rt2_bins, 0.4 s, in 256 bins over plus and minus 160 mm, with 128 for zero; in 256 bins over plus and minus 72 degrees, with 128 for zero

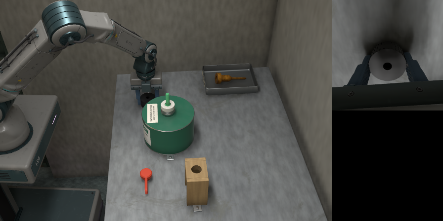R 507 226 19, 0 0 -100, 100 9 0, 54. Camera 686 -873 993, -7 73 -68, 100 7 -3

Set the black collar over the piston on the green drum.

0 128 128 147 128 128 132 153
